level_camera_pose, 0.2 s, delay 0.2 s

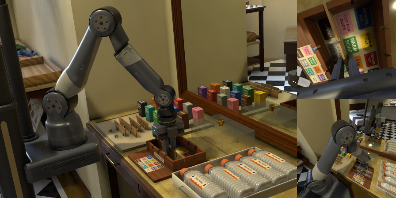R 14 668 1387, 0 100 0, 91 0 42, 15. Base. Camera 700, -3 31 95, 99 10 0
R504667597500600500591500542015 B500500500

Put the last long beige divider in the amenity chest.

R503658598
